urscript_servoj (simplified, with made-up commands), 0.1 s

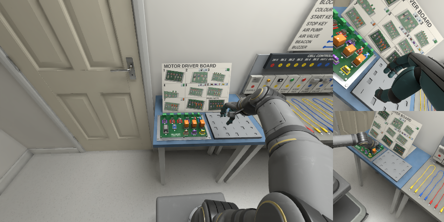R joints 10 -17 -19 115 16 48 -36, 398 -136 150, 2 1 -100, 100 -2 2, 36, tips 12 15 104, 20 64 105, 5 64 105. Torso joints 370. Base. Camera 23 153 549, 74 -5 -67, -6 -100 0
servoj([0.1713, -0.2987, -0.3318, 2.0117, 0.2838, 0.8408, -0.6225])
rq_move(140)
set_thumb([0.012, 0.015, 0.104])
set_index([0.020, 0.064, 0.105])
set_middle([0.005, 0.064, 0.105])
set_torso([0.370])
set_base([0.000, 0.000, 0.0000])

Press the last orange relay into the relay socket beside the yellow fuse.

halt
